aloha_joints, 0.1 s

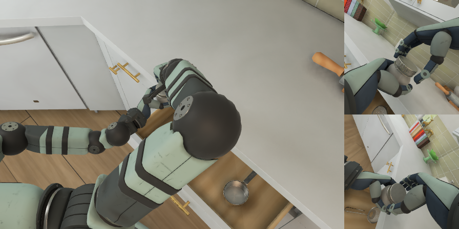R joints 164 43 -6 120 9 -9 -57, 467 -314 1032, -1 0 -100, 91 41 0, 60, tips 13 3 104, 18 75 105, 3 76 106, -10 76 102. L joints 59 -17 74 66 -36 38 -31, 468 -337 995, 18 -98 -4, -98 -18 1, 29, tips 12 -18 103, 18 -65 104, 4 -54 104, -10 -58 102. Torso joints 763. Camera -26 -405 1758, 49 8 -87, 3 -100 -8
[1.025, -0.302, 1.293, 1.153, -0.626, 0.659, -0.543, 0.36, 0.012, -0.018, 0.103, 0.018, -0.065, 0.104, 0.004, -0.054, 0.104, -0.010, -0.058, 0.102, 2.861, 0.743, -0.100, 2.089, 0.164, -0.162, -1.002, 0.74, 0.013, 0.003, 0.104, 0.018, 0.075, 0.105, 0.003, 0.076, 0.106, -0.010, 0.076, 0.102, 0.763]

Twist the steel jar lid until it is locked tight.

[1.025, -0.302, 1.293, 1.154, -0.626, 0.660, -0.544, 0.17, 0.014, -0.033, 0.101, 0.017, -0.055, 0.103, 0.004, -0.052, 0.104, -0.010, -0.058, 0.102, 2.846, 0.759, -0.113, 2.044, 0.118, -0.263, -1.130, 0.73, 0.013, 0.005, 0.104, 0.018, 0.074, 0.105, 0.003, 0.076, 0.105, -0.011, 0.075, 0.102, 0.763]
